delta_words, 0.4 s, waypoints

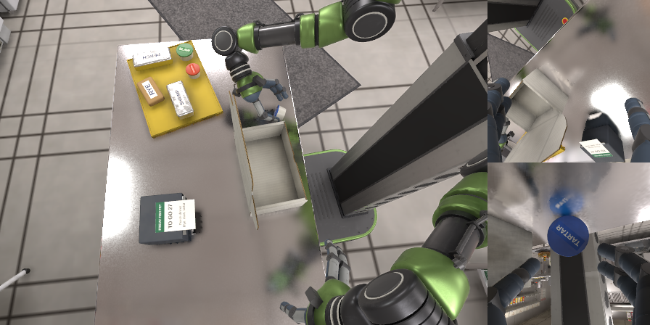R 109 706 440, 75 63 -21, 27 0 96, 66, tips 0 -42 146, 12 41 147, -12 41 146. L 132 562 -31, -2 94 34, -64 26 -73, 126, tips 0 75 145, 12 -74 147, -12 -74 147. Base. Camera 764, 0 94 35, 100 -1 0

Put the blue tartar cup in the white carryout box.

R left 1 down 31 tipaway 0 close 10t500505500i500495500m500495500 L right 0 B500500500
